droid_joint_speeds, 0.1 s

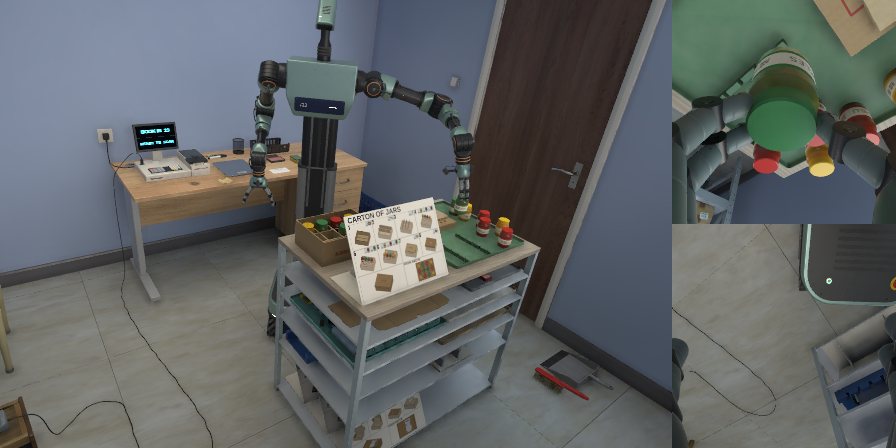R joints -52 11 113 8 -60 -90, 98 -278 801, 0 1 -100, -9 100 1, 126, tips 0 -75 146, 12 74 147, -12 74 147. L joints -12 79 85 67 -75 -9, 393 660 1062, 2 22 -98, -99 12 1, 38, tips 0 28 145, 12 -28 146, -12 -28 146. Torso joints 886. Base. Camera 2167 117 1751, -90 1 -45, -4 100 9

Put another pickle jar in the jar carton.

[0.00, 0.00, -0.01, 0.01, 0.00, 0.00, 0.00, 0.000, 0.000, 0.000, 0.000, 0.000, 0.000, 0.000, 0.000, 0.000, 0.43, -0.58, 0.54, -0.58, -0.43, -0.64, 0.81, 0.000, 0.000, 0.000, 0.000, 0.000, 0.000, 0.000, 0.000, 0.000, 0.001, 0.000, 0.000, 0.00]
